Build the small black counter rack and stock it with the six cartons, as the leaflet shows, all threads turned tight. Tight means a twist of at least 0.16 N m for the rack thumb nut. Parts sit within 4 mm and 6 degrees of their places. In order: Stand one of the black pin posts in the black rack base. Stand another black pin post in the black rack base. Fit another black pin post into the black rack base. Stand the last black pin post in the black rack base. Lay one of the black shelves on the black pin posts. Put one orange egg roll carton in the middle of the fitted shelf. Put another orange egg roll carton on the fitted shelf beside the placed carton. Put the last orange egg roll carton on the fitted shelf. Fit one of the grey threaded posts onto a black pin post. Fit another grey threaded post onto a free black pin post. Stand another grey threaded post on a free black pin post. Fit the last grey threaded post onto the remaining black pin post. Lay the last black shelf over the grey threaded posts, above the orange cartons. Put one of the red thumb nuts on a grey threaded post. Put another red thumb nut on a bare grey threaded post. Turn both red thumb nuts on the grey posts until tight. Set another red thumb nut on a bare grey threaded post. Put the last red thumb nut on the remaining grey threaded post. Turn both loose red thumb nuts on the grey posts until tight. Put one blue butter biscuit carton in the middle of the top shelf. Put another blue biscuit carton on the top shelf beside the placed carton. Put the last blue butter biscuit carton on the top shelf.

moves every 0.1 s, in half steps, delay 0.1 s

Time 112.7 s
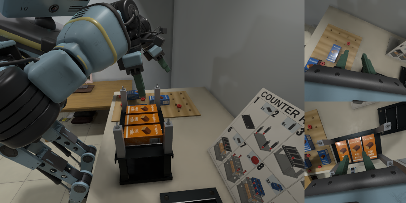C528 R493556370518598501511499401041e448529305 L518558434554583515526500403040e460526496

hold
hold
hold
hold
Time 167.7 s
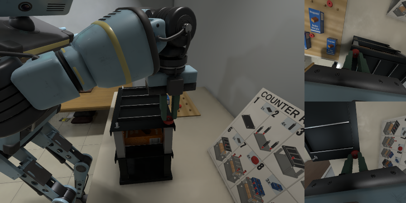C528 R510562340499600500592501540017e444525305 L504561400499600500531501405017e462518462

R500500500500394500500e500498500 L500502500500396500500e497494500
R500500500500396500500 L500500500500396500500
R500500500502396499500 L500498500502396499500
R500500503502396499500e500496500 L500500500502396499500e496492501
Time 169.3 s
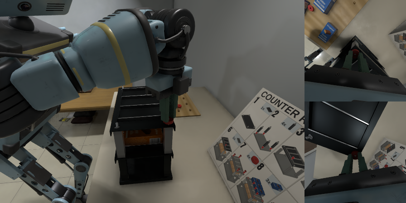C528 R510562340499600500586501551017e444525305 L504562400500600500542500409017e462518463

R502510499501612502500e500506497 L501510502501610502500
R502510499500612500500e500504497 L501510502501610502500
R502510499498610501500e499502498 L501510502501610502500
R502510499501610502500e502502499 L503510500501610502500
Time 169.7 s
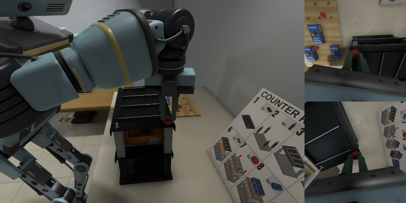C528 R510562340500600499596500471017e444525305 L504562400500600500462500407017e462519463

R502510499501612502500e502504499 L501510502501610502500
R502510499501610502500e502504499 L501510502501610502500
R502510499500610503500e500504500 L501510502501610502500
R502510499500610503500e500504500 L501510502501610502500
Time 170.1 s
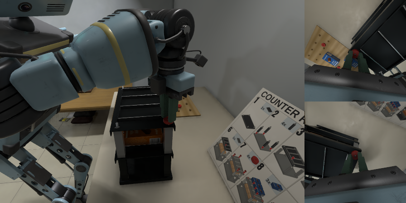C528 R510562340500600500544500410017e444525305 L504562400499600500406499465017e462520463

R502510499501610502500e502502499 L501510502500610500500
R502510499501612502500e496502495 L503510500500610500500
R502510499501612502500e497500497 L503510500501610502500
R502510499501610502500 L503510500503610500500
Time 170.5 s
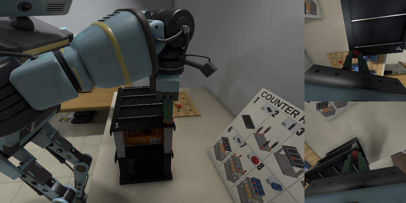C528 R510562340500600499464499407017e444525305 L504562400499600500410499544017e462521463

R502510499501610502500 L503510500500610500500
R500510500501610502500 L500510500500612500500
R500512500501610502500e497500497 L501510502500612500500e504506502
R500512500501612502500 L501510502501610502500e502502499
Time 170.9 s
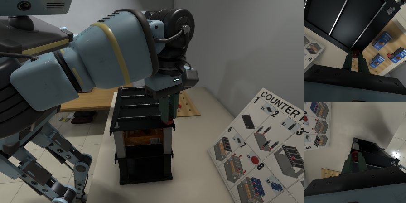C528 R510562340500600499407500462017e444525305 L504562400500600500472500596017e463522463

R501512502503612503500 L503510503501610502500e502504499
R500512500503610503500 L503510500500610500500e501506502
R499512498500610503500 L503510500500612500500e501506502
R499510498500602503500 L500510500501604502500
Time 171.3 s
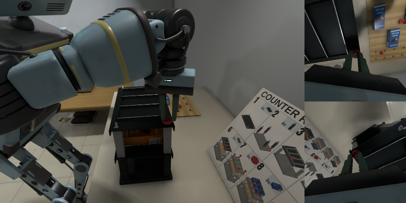C528 R510562340500600500410500543017e444524305 L504562400500600500551500586017e463522463

R500504497500566503500 L501502502501564502500
R500496497 L500494500500524500500
R499496498501506502500
L500496500
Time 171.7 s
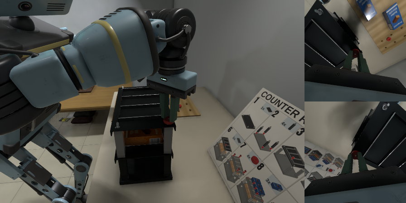C528 R510562340499600500425500567017e444524305 L504561400499600500573500568017e463522462

hold
hold
hold
hold
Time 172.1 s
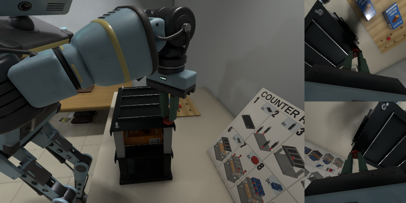C528 R510562340499600500426499567017e444524305 L504561400499600500573500568017e463522462

R500500500500474500518 L500500500500458500518
R500500500500448500500 L500500500500414500500
R500500500500438500500 L500500500500400500500e500496500
R500500500500438500500 L500502500500398500500
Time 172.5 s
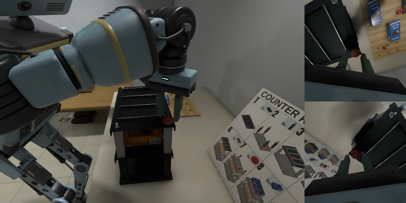C528 R510562340499600500408499540035e444524305 L504561400499600500531500595035e462522462

R500500500499438498500 L500500500500398500500
R500500500499438498500 L500500500500398500500e500494497
R500502500500438500500 L500502500500398500500
R500502500500438500500 L500500500500398500500
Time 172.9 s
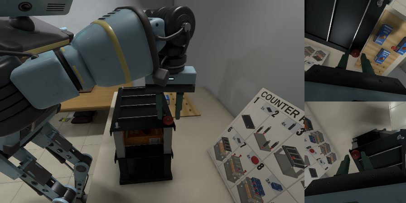C528 R510561340499600500400499494035e444525305 L504561400500600500455500589035e462521462

R500502500500438500500e500496500 L500502500500398500500e500492497
R500500500500438500500 L500500500500400500500
R500500500500438500500 L500498500500400500500
R500502500500440500500 L500502500500404500500
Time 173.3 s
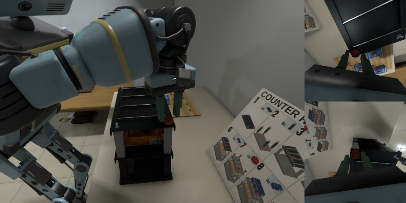C528 R510562340499600500414499448035e444525305 L504561400500600500405499532035e462520462

R500506500500456500500 L500508500500434500500
R500512500500474500500 L500512500500464500500
R500514500500482500500 L500512500500478500500
R502512499500484500500 L500512500500484500500e501502502
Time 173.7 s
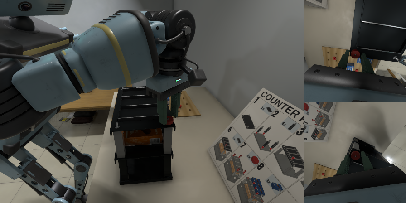C528 R510564340499600500430499428035e444526305 L504563400500600500400500496035e463522463

R502506499500490500500 L500508500500490500500e500494500
R500502500500496500500 Le500496500
hold
hold
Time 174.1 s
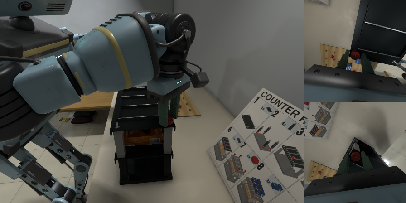C528 R510565340499600500434499425035e444527305 L504564400499600501400499492035e462522463

hold
hold
R500502500500500500465 L500502500500500500465
hold
R500500500 L500500500
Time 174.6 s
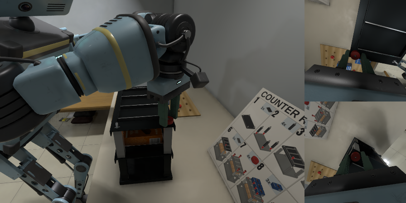C528 R510564340499600500434499425029e444527305 L504564400500600500400500492025e462521463

hold
R500500500500506500500 L500500500500506500500
R500500500500514500500e500494500 L500500500500514500500
R500500500500520500500 L500500500500520500500
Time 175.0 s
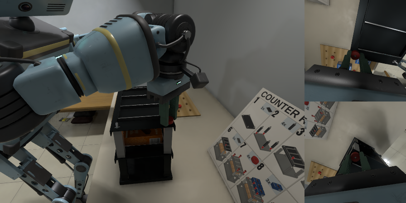C528 R510564340499600500431499427027e444526304 L504564400500600501400500495025e462521463

R500500500500522500500 L500500500500522500500
R500500500500522500500 L500500500500522500500
R500500500500522500500 L500500500500522500500
R500500500500518500500 L500500500500520500500
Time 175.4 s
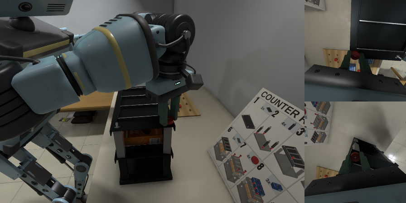C528 R510564340499600500420499439027e444526304 L504564400500600501401500511025e463522463

R500500500500514500500 L500500500500514500500
R500500500500496500500 L500500500500496500500
hold
hold
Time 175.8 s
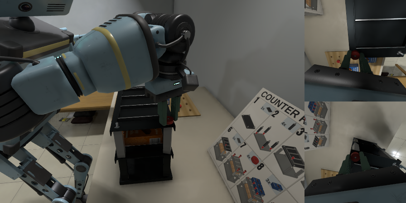C528 R510564340499600500418499442027e444527304 L504564400500600500401500514025e463522463

hold
hold
R500500500500510500500
R500500500500520500500
R500500500500524500500
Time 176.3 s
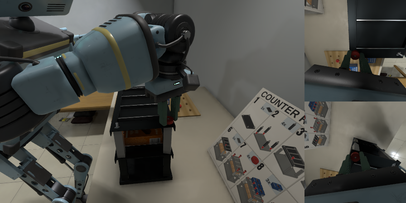C528 R510564340499600500416499446027e444527304 L504564400500600501401500514025e463522463

R500500500500522500500
R500500500500518500500
R501500502500512500500
R501500502500508500500
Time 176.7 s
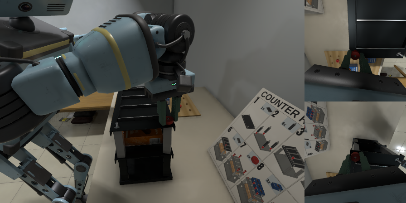C528 R510565340499600500409499458027e444527304 L504564400500600501401500514025e463522463

R500500500500508500500
R500500500500508500500
R500500500500508500500
R500500500500514500500
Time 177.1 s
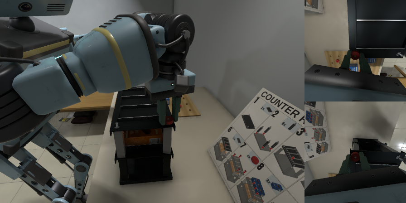C528 R510564340499600499407499464026e444527304 L504564400500600501401500514025e463522463

R501500502500520500500
R501500502502522499500
R500500500502522499500
R500500500502524499500
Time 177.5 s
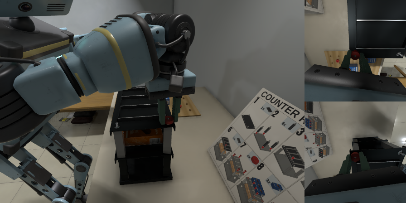C528 R510564340499600499403499477025e444527304 L504564400500600501401500514025e463522463

R501500502500524500500
R501500502501518502500
R501500502502512499500e497492497
R500500500500496500500e500500500 L500500500500500500500
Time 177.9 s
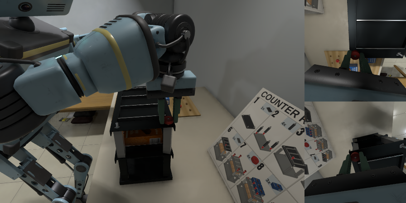C528 R510564340499600500400499491025e444526304 L504564400500600501401500514025e463522463

hold
hold
hold
hold
R500500500500474500500 L500500500500474500500
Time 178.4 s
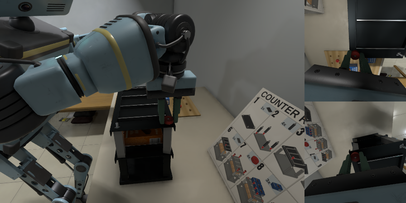C528 R510564340499600499401499488025e444527305 L504564400500600501401500514025e463522463

R500500500500448500500 L500500500500448500500
R500500500500440500500 L500500500500438500500
R500500500500444500500 L500500500500442500500
R500500500500464500500 L500500500500464500500
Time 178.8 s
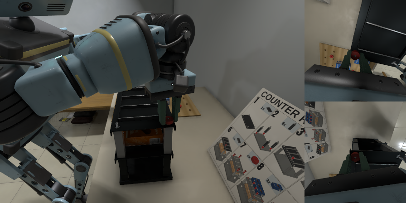C528 R510564340499600499411499454025e444528305 L504564400500600501403500477025e463522463

R500500500500490500500 L500500500500492500500
R500500500500516500500 L500500500500516500500
R500500500500530500500 L500500500500528500500
R500500500499522498500 L500500500500520500500e498492501
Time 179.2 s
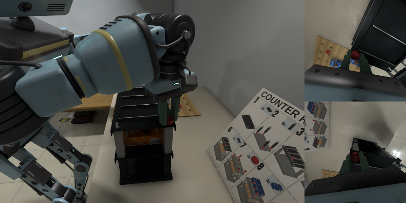C528 R510565340499600500412499452025e445528305 L504564400500600501403500475025e463523463

L500500500500508500500
hold
hold
R500500500500500500510 L500500500500500500510
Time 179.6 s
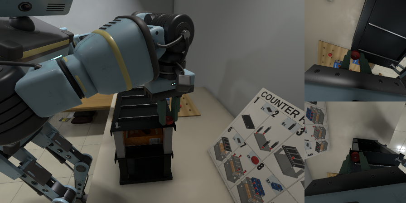C528 R510564340499600499409499458025e444528304 L504564400500600501402500481025e462522463

hold
hold
hold
R500486503500496500500 L500494500
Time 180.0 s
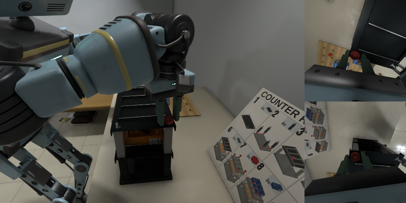C528 R510564340499600499409499458035e444528304 L504564400500600501402500481035e462522463

R501458507500490500500e503472513 L500484500
R499450514500482500500e505466517 L500474503
R497464524500472500500e506474519 L501470504
R498482528500466500500e503480516 L505472512500496500500
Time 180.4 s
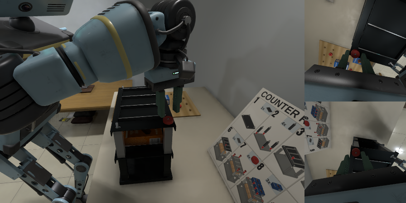C528 R510557342499600499414499449035e445523308 L504560400500600501402500481035e462519462

R500492527500464500500e502478514 L509478522500494500500
R501498528500464500500e506492516 L513488533500492500500
R500500530500464500500e509502516 L515502538500490500500
R498504528500464500500e506502513 L513516539500488500500
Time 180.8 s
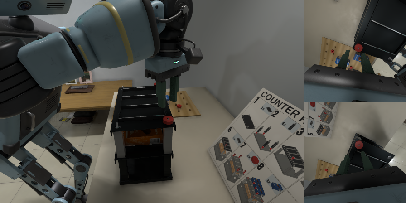C528 R510556348499600499432499427035e447521311 L507556406500600501403500476035e462519467

R498496528500464500500 L513514536500490500500
R498502528500466500500 L512524535500492500500
R498508528500466500500 L513534533500492500500
R498500528500464500500 L514530531500492500500
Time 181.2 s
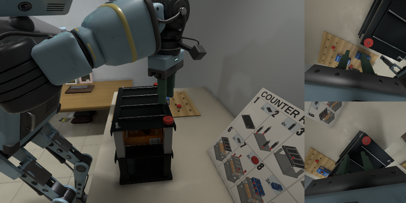C528 R510556355499600499454499411035e448520314 L509561414500600501405500469035e463521474

R500502527500464500500 L511532528500492500500
R500502527500464500500 L509532529500492500500
R498502528500464500500 L509532529500492500500
R498502528500464500500 L512530529500492500500
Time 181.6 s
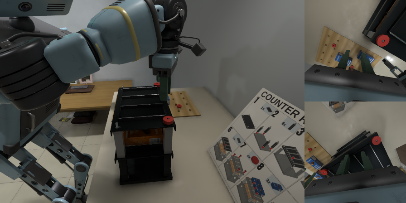C528 R509556361499600499481499402035e449521318 L512568420500600500407500463035e463525479

R500502530500464500500 L511532528500492500500
R498502528500466500500 L511532528500492500500
R498502528500466500500e505496517 L511532528500492500500
R498502528500464500500e505494517 L511532530500492500500e499512520
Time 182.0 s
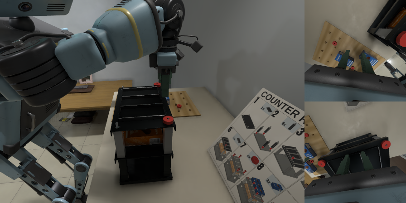C528 R509556367499600499508499400035e451521322 L515575426500600500410500457035e463529483

R498502528500464500500e503496519 L511532530500492500500e499510517
R500500530502464499500 L512528529500492500500
R500504527500464500500 L511532528500492500500
R500504527500464500500 L509534529500492500500
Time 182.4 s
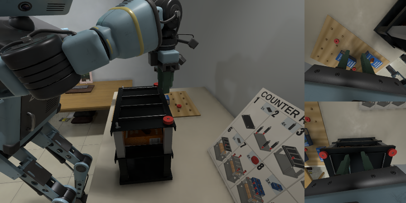C528 R509557374499600499539500408035e452521327 L517583433499600500413500451035e462532487

R498500528500466500500 L512532529500492500500
R498500528500466500500 L511532528500494500500
R498502528500464500500 L509532529500494500500
R498502528500464500500 L511532530500492500500
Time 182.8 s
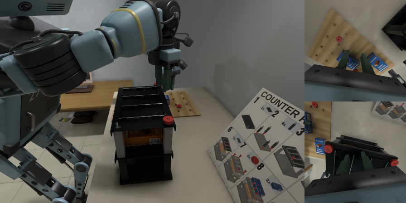C528 R509557380499600499559500419035e453521331 L519589439499600500415500447035e462536490

R500502530500464500500 L512532529500492500500
R501502528500464500500 L511530528500492500500
R500502527502464499500 L509532529500492500500
R498502528502464499500 L511532528500492500500
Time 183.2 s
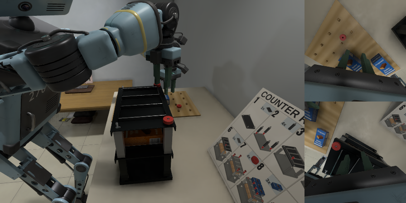C528 R508558386499600499579501439035e453521337 L522596446499600500419499442035e461540493

R498502528500464500500 L510528526500492500500
R498502528500464500500e501492526 L508526525500494500500
R498502528500466500500 L509522522502496499500
R500502527500466500500 L507520517502496499500
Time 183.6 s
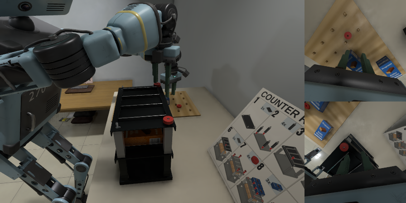C528 R508558392499600500593501464035e454520342 L524602451499600500422499438035e460543494

R498502528500464500500 L505518514500496500500
R499502523500472500500 L505512512500496500500
hold
hold
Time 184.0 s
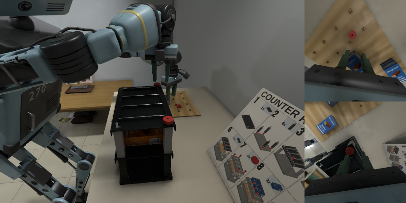C528 R508558398498600500599501485035e454521346 L525606454499600501424500435035e460544494

hold
hold
L500500500 B500501499
B503505493
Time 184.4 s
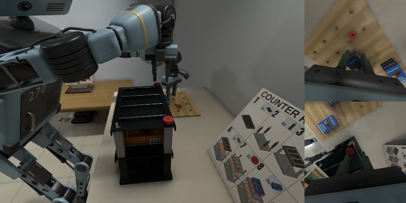C528 R508558398499600500599501485035e454521346 L525606454499600501424500435035e460544494

B509513483
B513520474
B515523471
B513520475
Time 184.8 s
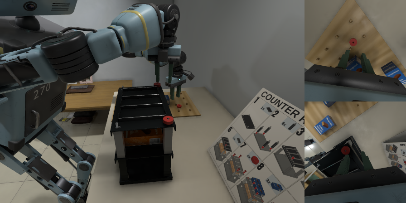C528 R512559395499600500598501478035e455521347 L534606450499600501419500441035e472544494

B508512484
hold
hold
hold
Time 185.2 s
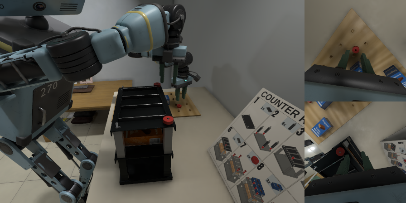C528 R514558393498600500597501475035e455521348 L537606448499600501418500443035e476544494

hold
hold
hold
hold
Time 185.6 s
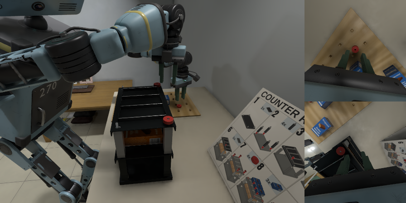C528 R514559393498600500597501475035e455521348 L537606448499600501418500443035e476544494

L497526503500500500507
L497552505
L498560504
L500550500
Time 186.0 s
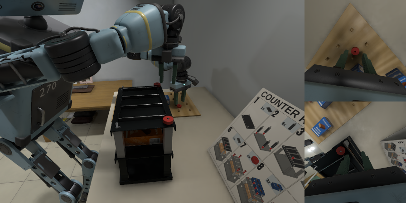C528 R514559393498600500597501475035e455521348 L537614449499600501418500443042e476549494

L499530498
hold
L500500500
hold
L500502500500500500460
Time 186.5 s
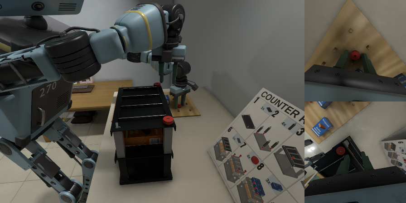C528 R514558393499600500597501475035e455521348 L536618448499600501418500443042e475551493

L500500500500500500460
L500500500500500500466
hold
L500494500
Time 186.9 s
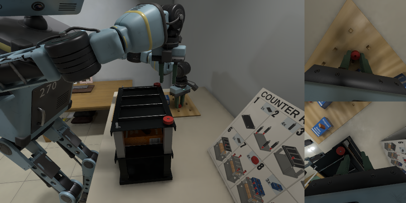C528 R514558393499600500597501475035e455521348 L536618448499600501418500443027e475551493

L497470500498498501500
L496440498498494501500
L489416496500486500500e500456521
L481406493500480500500e500450521
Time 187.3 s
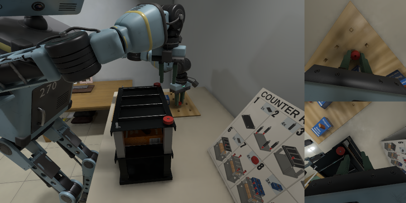C528 R514558393498600500597501475035e455521348 L536609448499600500420499440027e476545496

L478402490500476500500e497452518
L478400490500474500500e498454513
L476402491498474501500e498454510
L478400490498474501500
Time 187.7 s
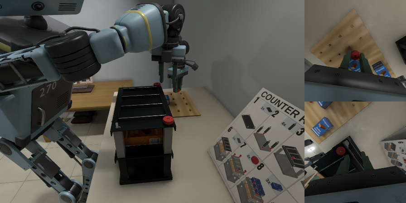C528 R514558393498600500597501475035e455521348 L530584446500600500434500425027e475534500

L478400490501474502500
L477400489501474502500
L476402491500474500500
L478408493498476501500e493452495
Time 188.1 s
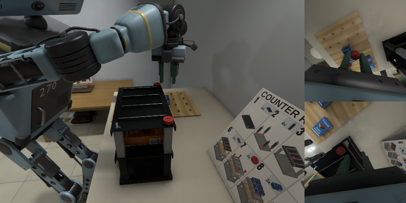C528 R514558393498600500597501475035e455521348 L526565444499600500449500414027e474525499

L482420492498480501500e492448494
L486438493500484500500e492454491
L492466497500490500500e495468494
hold
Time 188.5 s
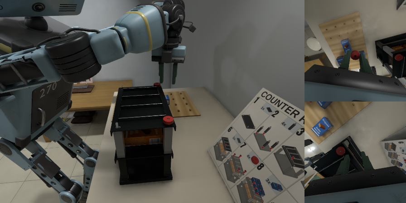C528 R514558393499600500597501475035e455520348 L522549443499600500462499408027e473515498

hold
hold
B499500501
B495504508
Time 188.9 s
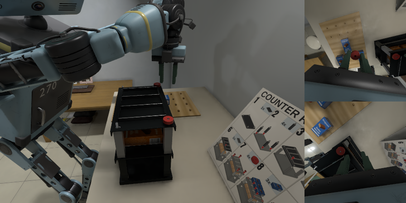C528 R514559393498600500597501475035e455521348 L522549443499600499462499407027e472515498

B488511520
B479518533
B471524544
B466528552
